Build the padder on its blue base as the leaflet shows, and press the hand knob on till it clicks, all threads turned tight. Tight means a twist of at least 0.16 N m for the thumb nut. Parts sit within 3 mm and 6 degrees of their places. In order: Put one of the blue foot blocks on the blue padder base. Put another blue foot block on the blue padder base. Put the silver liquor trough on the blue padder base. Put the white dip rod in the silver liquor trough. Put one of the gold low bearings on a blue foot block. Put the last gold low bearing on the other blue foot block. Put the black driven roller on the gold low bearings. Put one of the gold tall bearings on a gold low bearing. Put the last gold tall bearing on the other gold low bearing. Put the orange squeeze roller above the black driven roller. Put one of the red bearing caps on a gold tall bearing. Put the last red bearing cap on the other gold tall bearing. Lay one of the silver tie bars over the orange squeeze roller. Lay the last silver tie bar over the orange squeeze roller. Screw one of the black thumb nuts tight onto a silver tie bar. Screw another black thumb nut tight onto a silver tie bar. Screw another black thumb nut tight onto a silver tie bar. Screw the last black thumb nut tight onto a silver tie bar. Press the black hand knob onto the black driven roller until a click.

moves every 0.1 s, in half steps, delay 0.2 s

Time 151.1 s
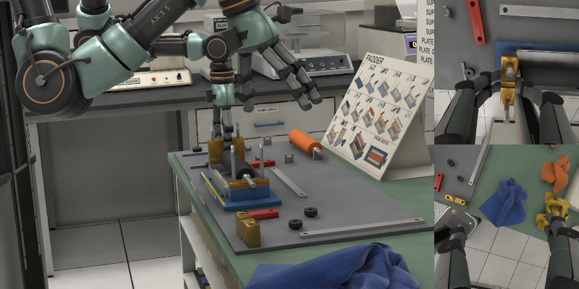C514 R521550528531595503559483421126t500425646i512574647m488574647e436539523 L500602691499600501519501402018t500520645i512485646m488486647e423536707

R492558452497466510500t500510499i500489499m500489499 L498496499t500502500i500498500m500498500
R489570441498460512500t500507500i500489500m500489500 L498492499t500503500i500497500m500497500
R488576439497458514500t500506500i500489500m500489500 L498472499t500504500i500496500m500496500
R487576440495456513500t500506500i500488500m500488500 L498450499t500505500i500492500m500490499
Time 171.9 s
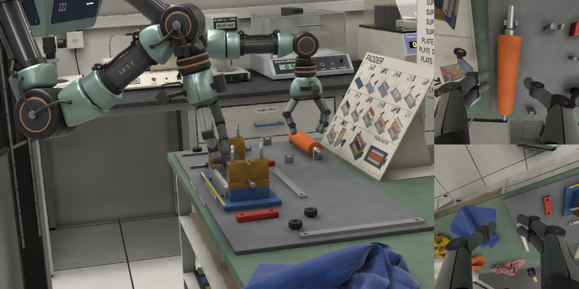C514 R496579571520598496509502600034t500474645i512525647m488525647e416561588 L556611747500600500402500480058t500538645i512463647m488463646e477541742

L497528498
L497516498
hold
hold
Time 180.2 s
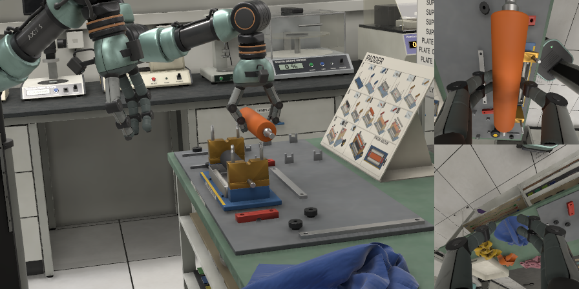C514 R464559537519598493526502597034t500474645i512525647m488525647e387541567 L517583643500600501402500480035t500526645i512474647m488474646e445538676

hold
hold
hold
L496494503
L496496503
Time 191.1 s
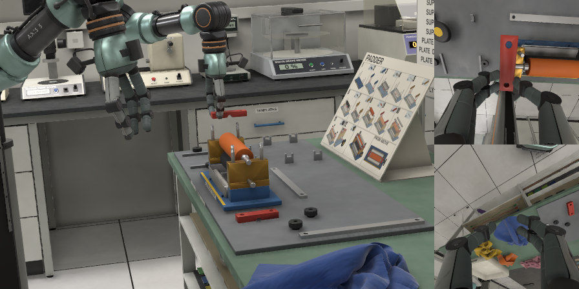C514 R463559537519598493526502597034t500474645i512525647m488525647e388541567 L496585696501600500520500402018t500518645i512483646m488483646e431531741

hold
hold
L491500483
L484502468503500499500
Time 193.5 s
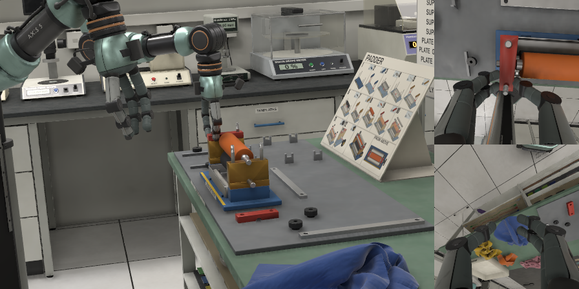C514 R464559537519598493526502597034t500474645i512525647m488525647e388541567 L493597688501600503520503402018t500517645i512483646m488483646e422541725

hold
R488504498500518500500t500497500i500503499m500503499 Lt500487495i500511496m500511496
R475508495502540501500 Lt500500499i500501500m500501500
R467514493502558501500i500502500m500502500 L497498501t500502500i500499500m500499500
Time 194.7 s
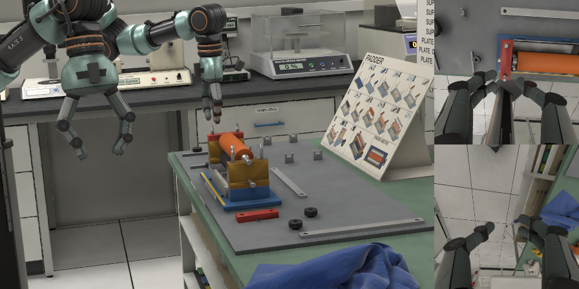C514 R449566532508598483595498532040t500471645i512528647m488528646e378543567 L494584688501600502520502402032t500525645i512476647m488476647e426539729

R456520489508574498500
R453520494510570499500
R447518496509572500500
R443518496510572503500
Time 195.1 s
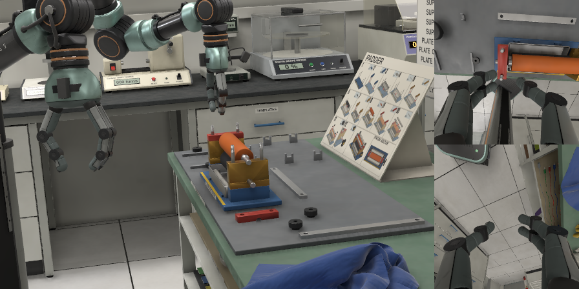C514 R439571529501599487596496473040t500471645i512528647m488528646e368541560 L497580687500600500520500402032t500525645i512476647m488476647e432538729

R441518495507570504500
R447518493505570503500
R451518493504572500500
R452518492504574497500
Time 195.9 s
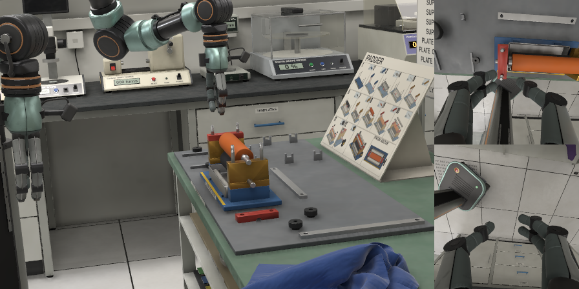C514 R419579526494600499529501404040t500471645i512528647m488528646e347531546 L497580687500600500520500402032t500525645i512476647m488476647e432538729

R455520491498576495500
R455520491498576495500
R454518493498574495500
R462514495499560497500
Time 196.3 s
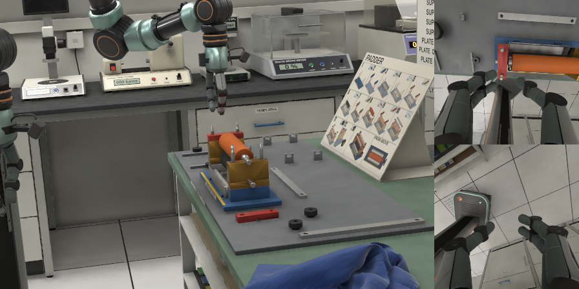C514 R409585524498600501468500405040t500471645i512528647m488528646e332515535 L497580687500600500520500402032t500525645i512476647m488476647e432538729

R471510495499548497500
R483504497498528499500
hold
R499498502
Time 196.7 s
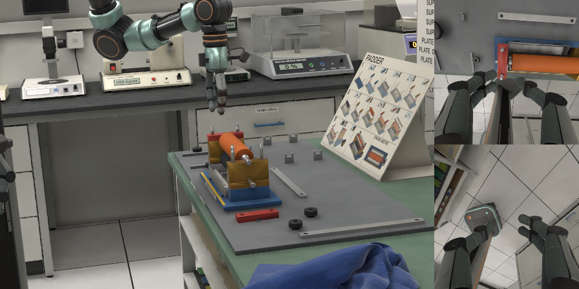C514 R403587523500600500438500421040t500471645i512528647m488528646e327506531 L497580686500600500520500402032t500525645i512476647m488476647e432538729

hold
hold
hold
B500500502
B501500509
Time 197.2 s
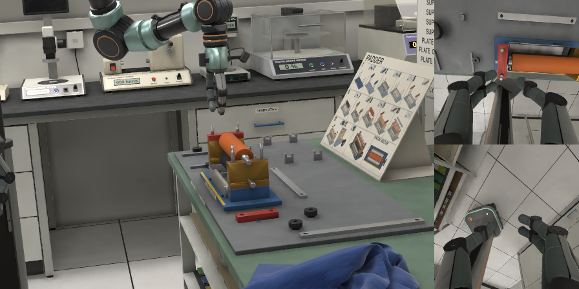C514 R403587523500600500437500422040t500471645i512528647m488528646e327505530 L497580686500600500520500402032t500525645i512476647m488476647e432538729

B502501519
B503503530
B504504540
Lt500500501 B505505549
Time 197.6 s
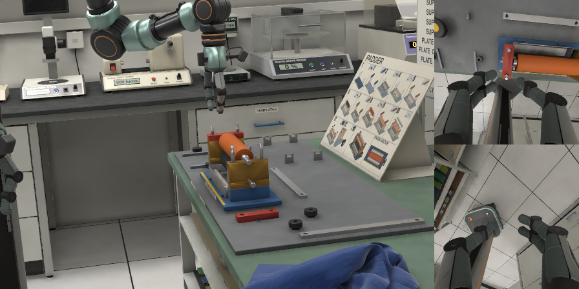C514 R408587524500600500440500420040t500471645i512528647m488528646e331505529 L496580691500600500524500403032t500525645i512476647m488476647e430538730

B506506558
B506507564
B507507571
B508507577
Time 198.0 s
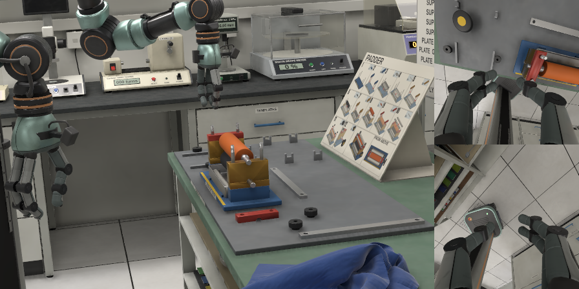C514 R429587531500600500453500412040t500471645i512528647m488528646e350505525 L491580710500600500538500408032t500525646i512476647m488476647e421538738

B508508580
B508508581
B508508582
B508508583
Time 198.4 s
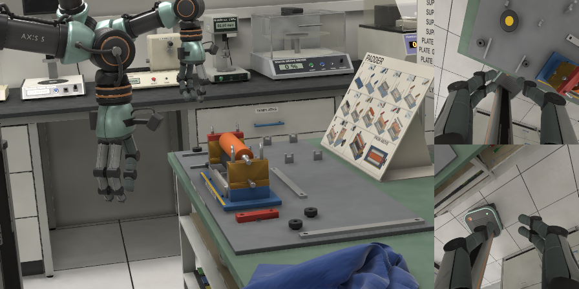C514 R459587548500600500474500403040t500471645i512528647m488528646e382505524 L479580736500600500558500419032t500525646i512476647m488476647e404538748

B508509582
R497498501 B508508577
B507507571
B506507567
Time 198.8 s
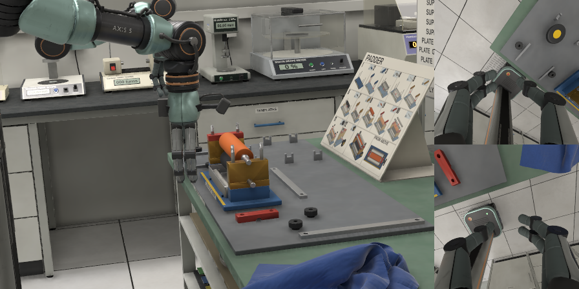C514 R485587573500600500498500400040t500471645i512528647m488528646e417505532 L460580760500600500576500435032t500525646i512476647m488476647e384538754

B506506560
B505505551
B504504542
B503503533
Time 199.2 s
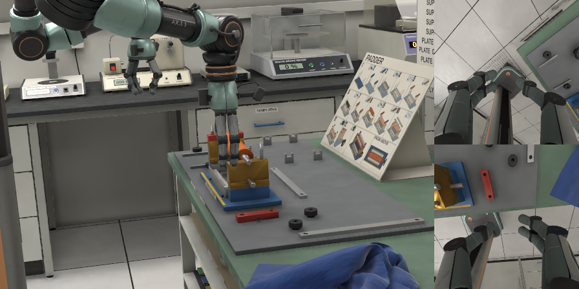C514 R501587596500600500516500401040t500471645i512528647m488528646e443505544 L441580776500600500587500450032t500525646i512476647m488476647e367538755

B502502521
B501501511
hold
hold
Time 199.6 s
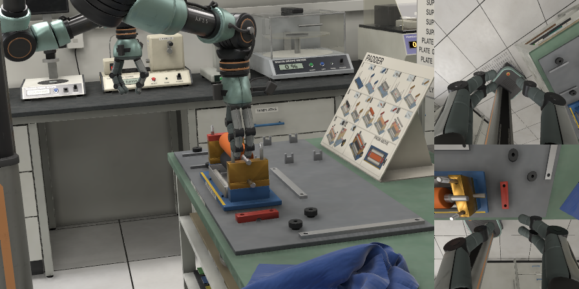C514 R506587608500600500525500403040t500471645i512528647m488528646e455505551 L431580781500600500591500458032t500525646i512476647m488476647e358538754

hold
hold
hold
R497502501
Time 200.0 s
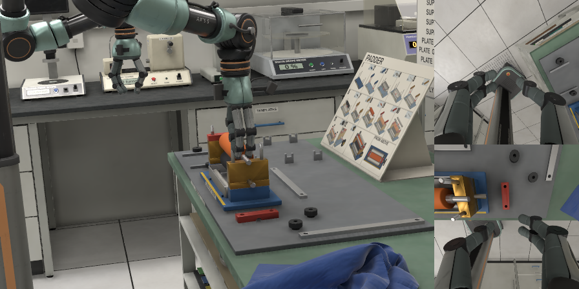C514 R507587608500600500525500403040t500471645i512528647m488528646e455505552 L431580781500600500591500458032t500525646i512476647m488476647e358538754

R499526502
R502552501
R501578503
R501594503
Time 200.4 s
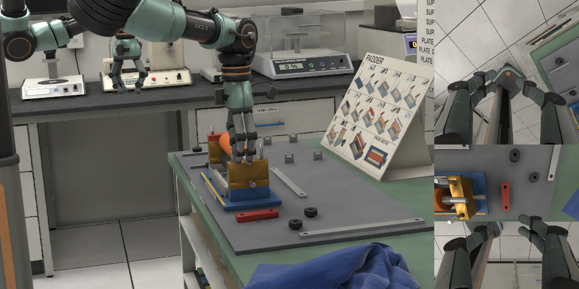C514 R507591608500600500525500403040t500471645i512528647m488528646e453508554 L431580781500600500591500458032t500525646i512476647m488476647e358538754

R502602505
R502596505
R498576503
R497558501
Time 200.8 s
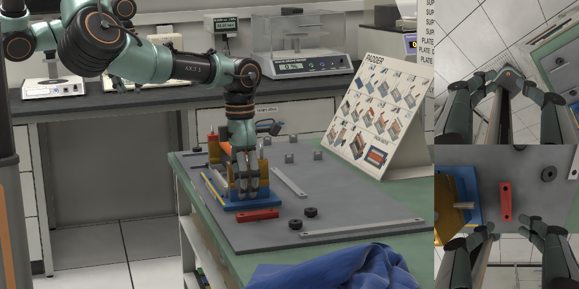C514 R508611609499600500525500403040t500471645i512528647m488528646e444527568 L431580781500600500591500458032t500525646i512476647m488476647e358538754

R498532499
R497514498
R498504499
hold
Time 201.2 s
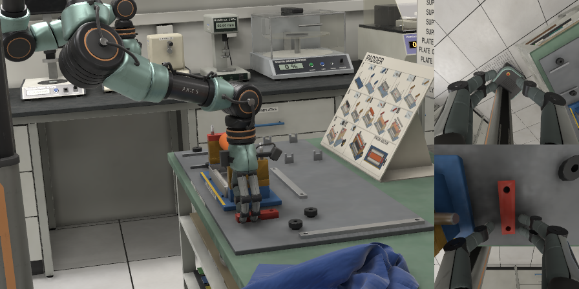C514 R508622609500600500525500403040t500471645i512528647m488528646e442534576 L431580781500600500591500458032t500525646i512476647m488476647e358538754

hold
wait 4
R497498501
hold
hold
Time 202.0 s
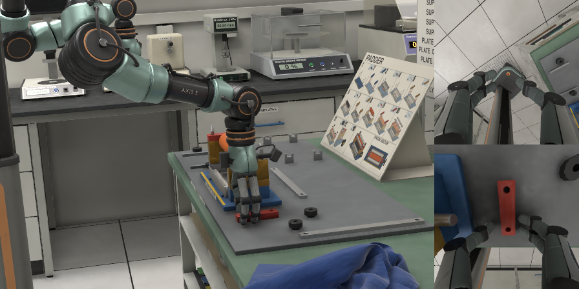C514 R508622609500600500525500403040t500471645i512528647m488528646e441534577 L431580781500600500591500458032t500525646i512476647m488476647e358538754

hold
R497500496t500505500i500495500m500495500
R496500495
R496500495i500495500
Rt500505500i500495500m500496500
Rt500505500i500495500m500496500
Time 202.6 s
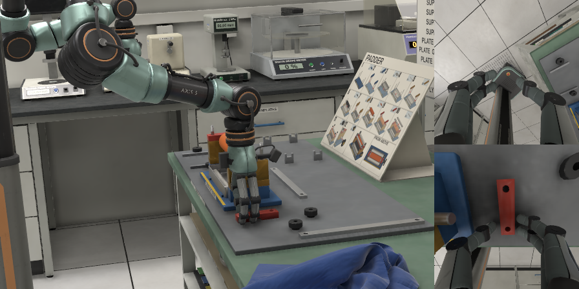C514 R507622609500600500525500403031t500475645i512524647m488524646e441534576 L431580781500600500591500458032t500525646i512476647m488476647e358538754

Ri500494500m500496500
Rt500505500i500494499m500496500
Rt500505500i500494499m500496500
Ri500494499m500500501
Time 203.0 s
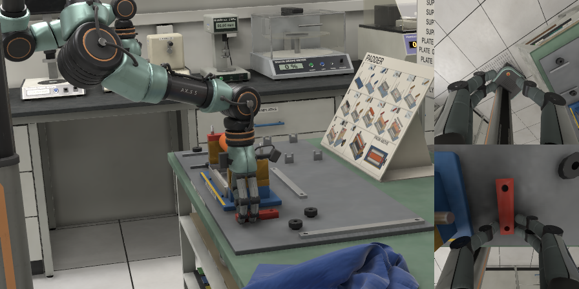C514 R507622609500600500525500403024t500480645i512521647m488520646e441534576 L431580781500600500591500458032t500525646i512476647m488476647e358538754

Rt500505498i500495498m500496498
Rt500514493i500487495m500488495
Rt500524488i500480492m500480492
Rt500526487i500479491m500480492
R498494499m500480492
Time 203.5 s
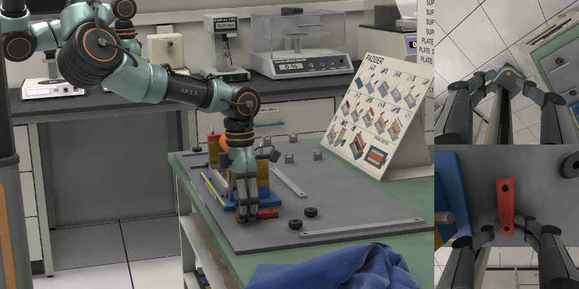C514 R507623609500600500525500403018t500483645i512518646m488518646e441534576 L431580781500600500591500458032t500525646i512476647m488476647e358538754

R498472499t500524488i500479492
R498446499
R498418499
R498404499
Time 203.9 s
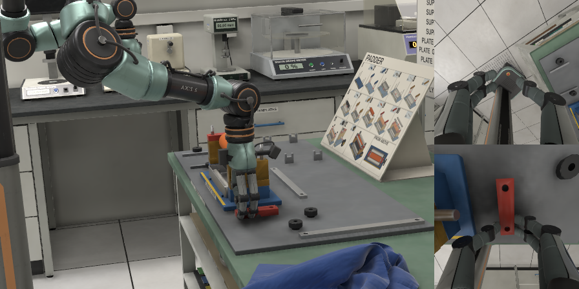C514 R507619609500600500525500403018t500483644i512518646m488518646e441533575 L431580781500600500591500458032t500525646i512476647m488476647e358538754

R499394497
R500396500
R499410511
R502426524502502501500
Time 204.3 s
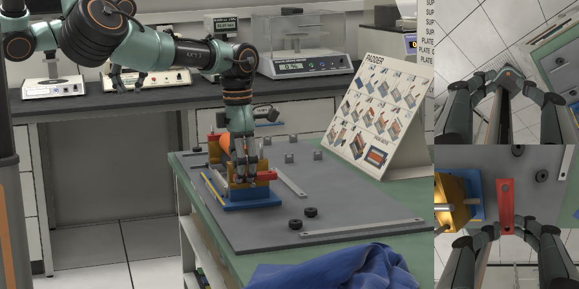C514 R507599609500600500525500403018t500483644i512518646m488518646e446522562 L431580781500600500591500458032t500525646i512476647m488476647e358538754

R508450551502506501500
R512468573500506500500
R512486578500506500500
R510498560
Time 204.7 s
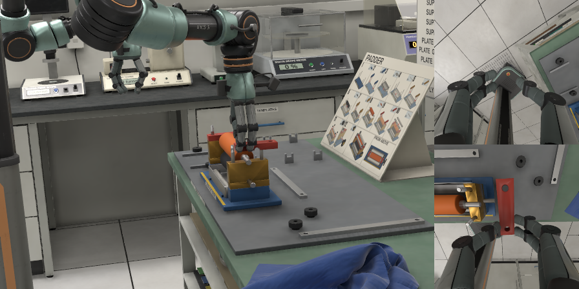C514 R509585616500600500523500403018t500483644i512518646m488518646e453515558 L431580781500600500591500458032t500525646i512476647m488476647e358538754

R504502534500502500500
hold
hold
hold
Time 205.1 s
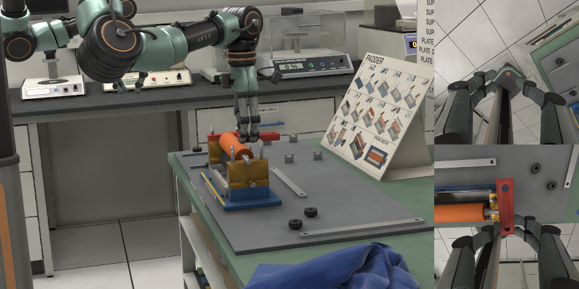C514 R511585627500600500520500402018t500483644i512518646m488518646e450531575 L431580782500600500591500458032t500525646i512476647m488476647e358538754

hold
hold
hold
R484500512499502497500
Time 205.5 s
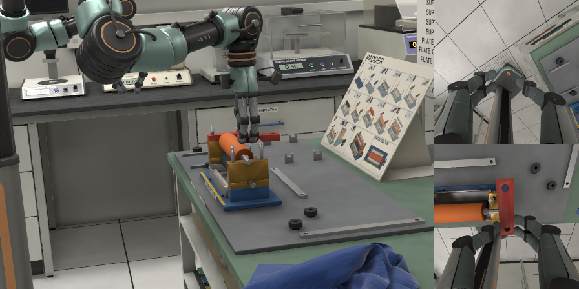C514 R510585627500600500520500402018t500483644i512518646m488518646e450531575 L431580781500600500591500458032t500525646i512476647m488476647e358538754

R471502523497502496500
R467502527497500496500
R471502527497500496500
R481504517
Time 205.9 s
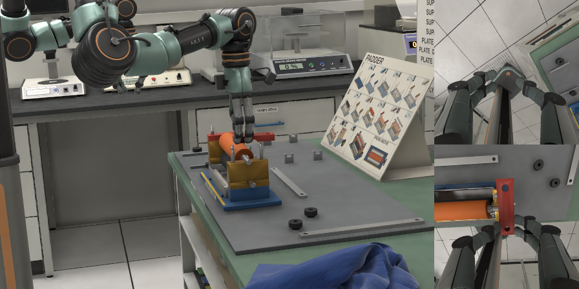C514 R507585630501600499520499402018t500483644i512518646m488518646e447534578 L431580781500600500591500458032t500525646i512476647m488476647e358538754

R493506505
R499508497
R499508497
R498510499
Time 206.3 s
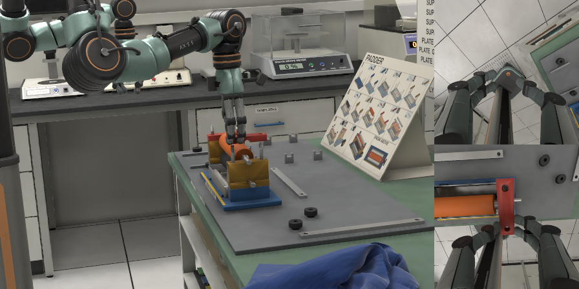C514 R504587633503600498520498402018t500483644i512518646m488518646e441538584 L431580781500600500591500458032t500525646i512476647m488476647e358538754

R498510499
hold
R498500499
hold
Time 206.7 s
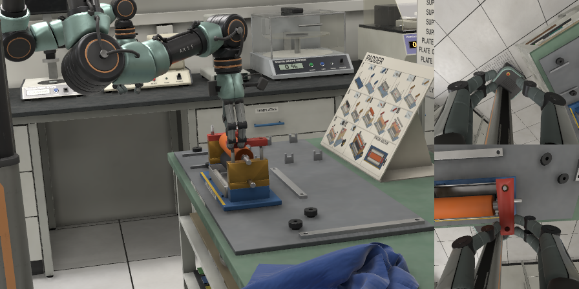C514 R504589633502600498520498402018t500483644i512518646m488518646e440539585 L431580781500600500591500458032t500525646i512476647m488476647e358538754

hold
R498514499
R498530499
R497532498
R498524499
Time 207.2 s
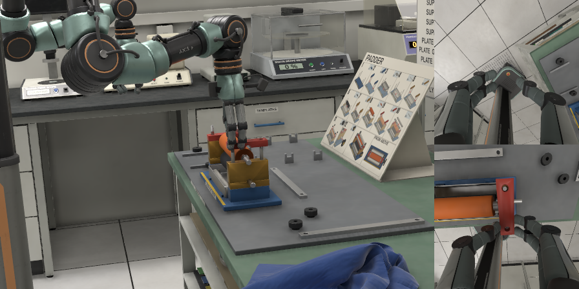C514 R504590633503600498520498402018t500483644i512518646m488518646e440539585 L431580781500600500591500458032t500525646i512476647m488476647e358538754

R498518499
R498514499
hold
hold
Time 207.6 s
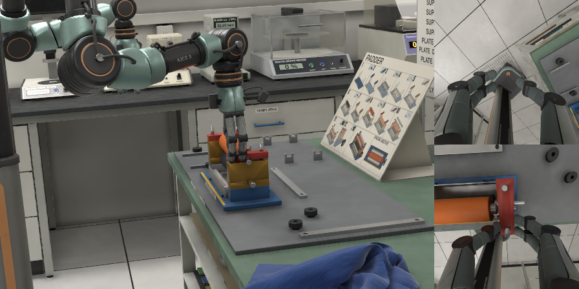C514 R504596633502600498520498402018t500483644i512518646m488518646e438540588 L431580781500600500591500458032t500525646i512476647m488476647e358538754

Rt500518492i500483494m500484495
Rt500506498i500494499m500495499
R498498499t500499500i500501500m500501500
R498492499t500498500i500502500m500502500
R498474499502500501500t500497500i500503500m500503500
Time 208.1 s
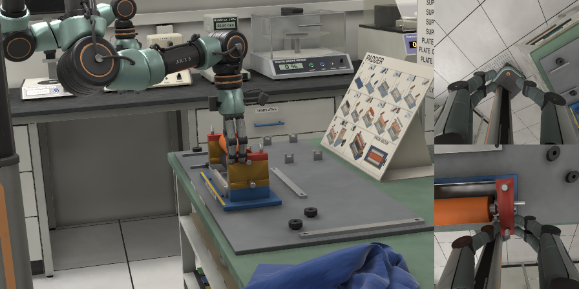C514 R504597633503600498520498402020t500482645i512519647m488519646e438540588 L431580781500600500591500458032t500525646i512476647m488476647e358538754

R498454499t500497500i500504500m500504500
R499448497503500504500t500497500
R498454499t500496500
R498470499
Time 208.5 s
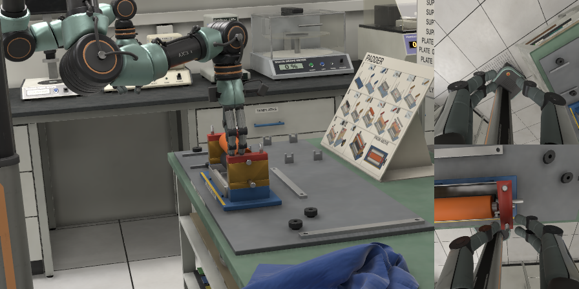C514 R504590633501600499520499402027t500478645i512523647m488523646e441538584 L431580781500600500591500458032t500525646i512476647m488476647e358538754

Rm500501500
Rt500498500
hold
Rt500499501i500501500
Rt500493503i500508502m500507502
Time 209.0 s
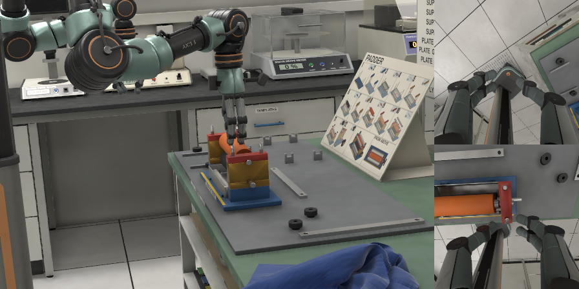C514 R504586633501600500520500402032t500475645i512524647m488524646e442537583 L431580781500600500591500458032t500525646i512476647m488476647e358538754

Rt500477505i500524504m500522504
Rt500463503i500537502m500539503
Rt500458498i500538499m500541499
Rt500473496i500528496m500528496
Rt500484496i500517496m500516496
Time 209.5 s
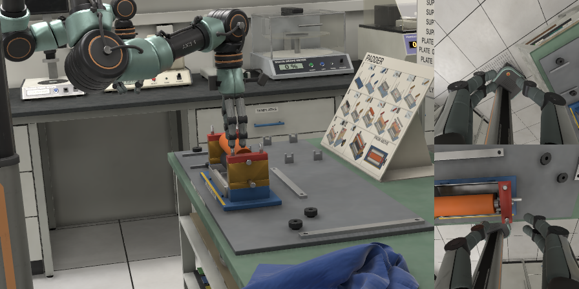C514 R504586633501600500520500402086t500447650i512551651m488551651e442537583 L431580781500600500591500458032t500525646i512476647m488476647e358538754

Rt500493497
hold
R501498498500496500500t500503499i500497499m500496499
R507492492502478501500t500513500i500489500m500488500
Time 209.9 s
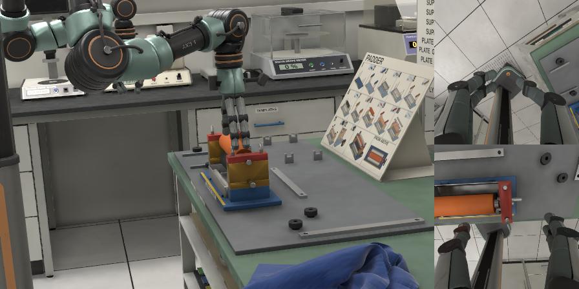C514 R504586633501600500520500402126t500425646i512573647m488574647e442537583 L431580781500600500591500458032t500525646i512476647m488476647e358538754

R513488484500458500500t500513500i500489500
R519490478500442500500t500511500i500489500m500489500
R521492475500430500500t500507500i500489500m500489500
R523496471500424500500t500505500i500489500m500489500
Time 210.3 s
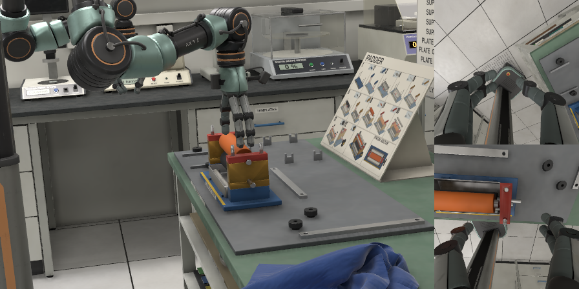C514 R506585631500600500534500406111t500435646i512564647m488564647e445536580 L431580781500600500591500458032t500525646i512476647m488476647e358538754

R522498473500424500500t500505500i500489500m500489500
R524498474500424500500t500506500i500489500m500489499
R524498474500422500500t500507500i500489495m500489495
R524500474502424501500t500508500i500489491m500488490
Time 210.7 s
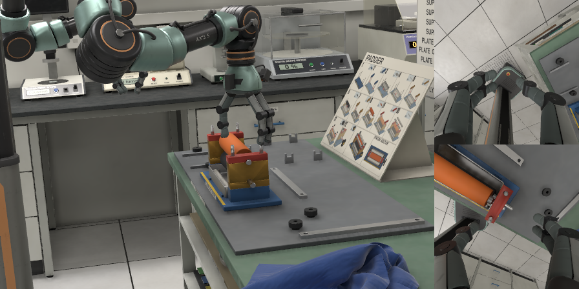C514 R511584626500600500577500436091t500443646i512552647m488552647e450531574 L431580781500600500591500458032t500525646i512476647m488476647e358538754

R524498474502424501500t500509499i500487484m500487485
R524500474501422498500t500509496i500489488m500489488
R524500474501422498500t500509492i500490492m500490493
R522500473500422500500t500509489i500490497m500491497
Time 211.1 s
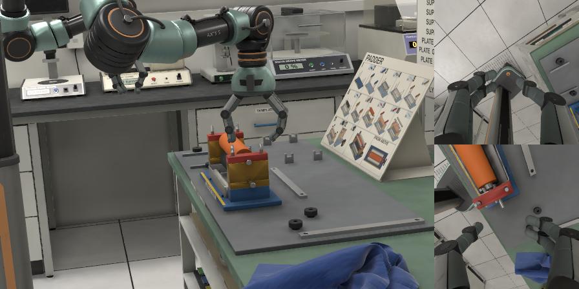C514 R517584620500600501600501495063t500453645i512534635m488533635e456525569 L431580781500600500591500458032t500525646i512476647m488476647e358538754

R524500474500424500500t500512487i500494499m500494499
R524502474500424500500t500510491i500495500m500496500
R522502473500424500500t500508495i500498500
R522500473501424498500t500506498
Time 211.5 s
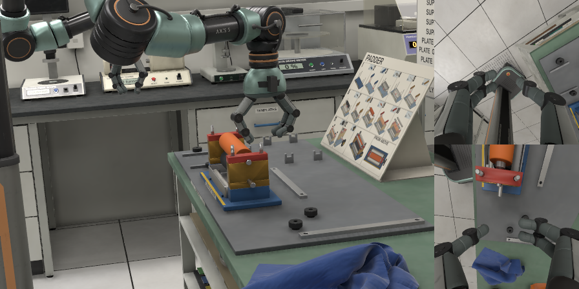C514 R522585615500600501590500543043t500465635i512525630m488525630e458522567 L431580781500600500591500458032t500525646i512476647m488476647e358538754

R523500476501424498500t500505500m500499500
R524500474499424497500t500504500
R521500475498424499500
R522500473500424500500
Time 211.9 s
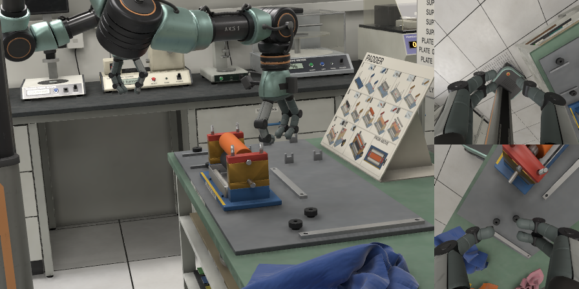C514 R527585610500600501553500585032t500474629i512523631m488523631e461519565 L431580781500600500591500458032t500525646i512476647m488476647e358538754

R523502476500428500500
R518504480500440500500
R511504485500456500500
R504502493501476498500
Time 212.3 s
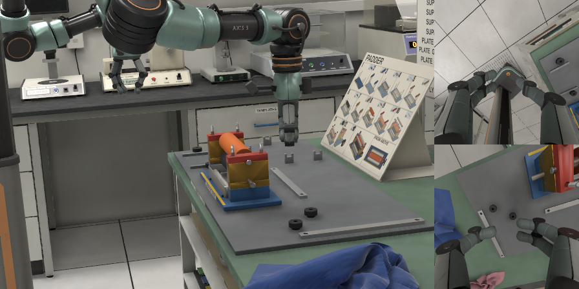C514 R532586604499600500501500600029t500476629i512523630m488523631e464517565 L431580781500600500591500458032t500525646i512476647m488476647e358538754

hold
hold
hold
B500499500
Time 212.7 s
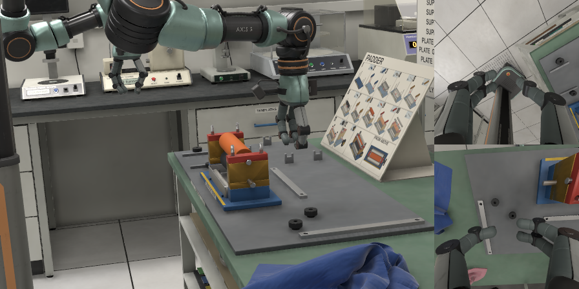C514 R534587603500600501480499598029t500476629i512523630m488523631e464517565 L431580781500600500591500458032t500525646i512476647m488476647e358538754

B500490500
B501475501
R501500494500500500500 B502460501
R506506485 B502453501
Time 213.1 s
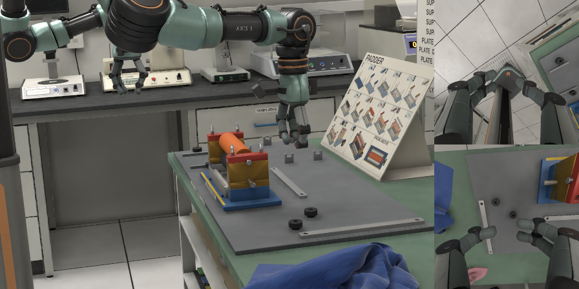C514 R535586602500600500480500598029t500476629i512523630m488523631e465517564 L432580780500600499591500458032t500525646i512476647m488476647e359538753

B501454500
B501463500
B501479500
R487488516
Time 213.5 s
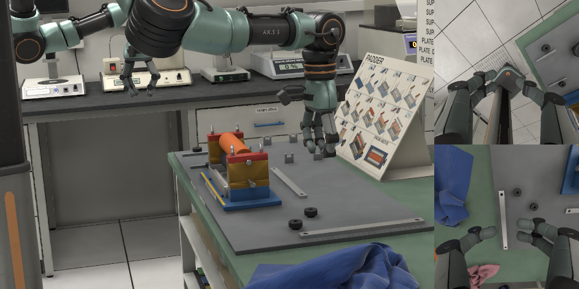C514 R547588583500600501480499598029t500476629i512523630m488523631e475517549 L443579761500600501591500458032t500525646i512476647m488476647e368538737

hold
hold
hold
hold
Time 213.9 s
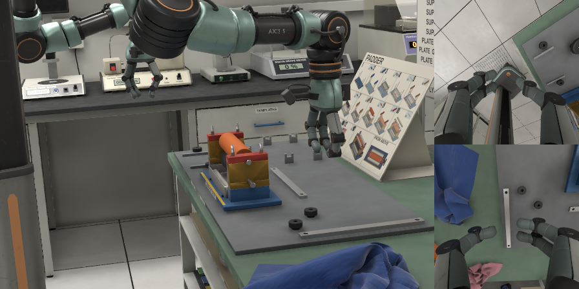C514 R546586584500600500480500598029t500476629i512523630m488523631e477517545 L442581762500600500591500458032t500525646i512476647m488476647e370537734

hold
hold
hold
hold
